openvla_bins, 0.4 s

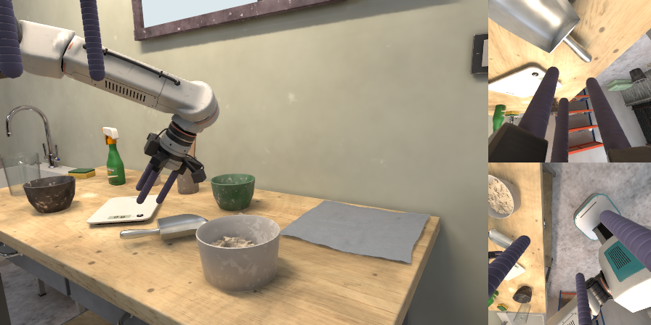R -214 -94 345, 4 98 20, 31 18 -94, 116. L -227 76 799, -52 82 25, -15 20 -97, 49. Camera 335, -5 -98 -20

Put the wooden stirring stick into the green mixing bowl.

128 128 128 128 128 128 255 134 85 183 146 172 103 136
